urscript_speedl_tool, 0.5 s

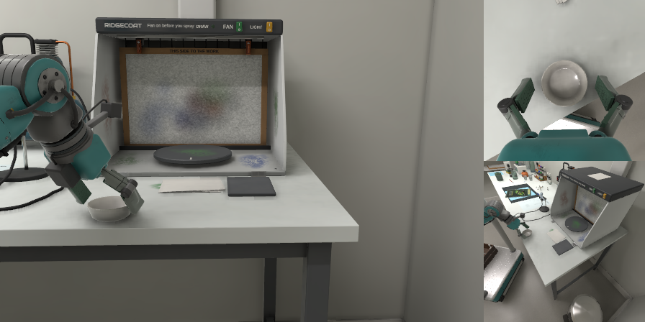R -209 222 668, 24 83 50, 90 0 -43, 96. Camera 243, 0 22 98, 100 -1 0

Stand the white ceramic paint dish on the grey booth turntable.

speedl(in_tool([-0.002, 0.000, 0.006, 0.00, 0.00, 0.00]), a=5)
rq_move(96)
